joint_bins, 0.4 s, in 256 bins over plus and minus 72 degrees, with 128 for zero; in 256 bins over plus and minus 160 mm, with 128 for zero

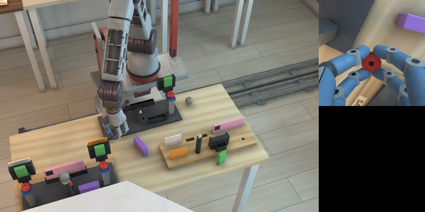R joints 32 21 116 0 43 -62, 719 -251 86, 0 0 -100, 87 50 0, 4, tips 19 -10 146, 18 10 146, -18 7 146, -18 -9 146. Torso joints 272. Base. Camera 1684 -419 1311, -63 23 -74, 35 94 0

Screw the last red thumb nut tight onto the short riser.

124 114 136 128 133 51 0 128 129 127 128 125 127 128 126 127 128 130 127 128 128 128 128
